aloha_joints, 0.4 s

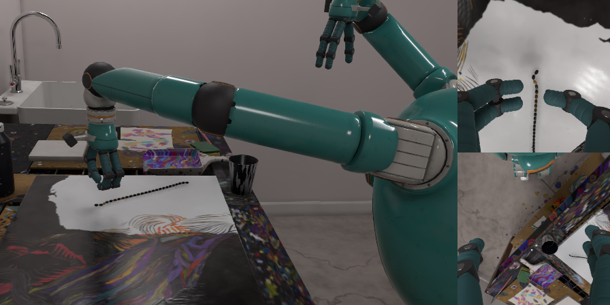R joints 143 41 -53 94 -50 115 -169, 304 -2 1232, 0 0 -100, 0 100 0, 126, tips 0 -75 146, 12 74 147, -12 74 147. L joints 111 64 -89 47 -76 89 -9, 638 415 940, 0 1 -100, 97 -26 -1, 23, tips 0 20 129, 12 -20 131, -12 -20 131. Torso joints 415. Camera -123 1069 1369, 52 -79 -32, -82 -57 7
[1.944, 1.123, -1.554, 0.820, -1.320, 1.555, -0.157, 0.18, 0.000, 0.020, 0.129, 0.012, -0.020, 0.131, -0.012, -0.020, 0.131, 2.499, 0.720, -0.917, 1.637, -0.879, 2.012, -2.943, 1.00, 0.000, -0.075, 0.146, 0.012, 0.074, 0.147, -0.012, 0.074, 0.147, 0.415]

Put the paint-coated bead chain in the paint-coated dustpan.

[1.901, 1.116, -1.553, 0.836, -1.322, 1.507, -0.129, 0.15, 0.000, 0.021, 0.129, 0.012, -0.017, 0.131, -0.012, -0.017, 0.131, 2.499, 0.720, -0.917, 1.636, -0.879, 2.012, -2.943, 1.00, 0.000, -0.075, 0.146, 0.012, 0.074, 0.147, -0.012, 0.074, 0.147, 0.415]
